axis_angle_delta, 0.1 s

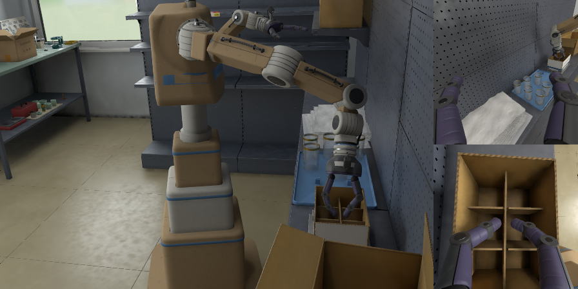R 379 -633 89, -18 -47 -87, -96 28 4, 14, tips 0 -15 146, 0 15 147. L 420 204 425, 54 -83 -13, -84 -53 -11, 126, tips 0 75 146, 0 -74 147. Base. Camera 30 -1646 723, 3 92 -38, 100 -5 -5

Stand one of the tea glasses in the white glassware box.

right position: 0.1 0.5 4.0; rotation: 0.05 0.00 1.00 1.2; gripper: 1.4; thumb: 0.0 -0.1 0.0; index: 0.0 0.0 0.0
left position: 0.0 0.0 0.0
base: 0.0 0.0 0.0
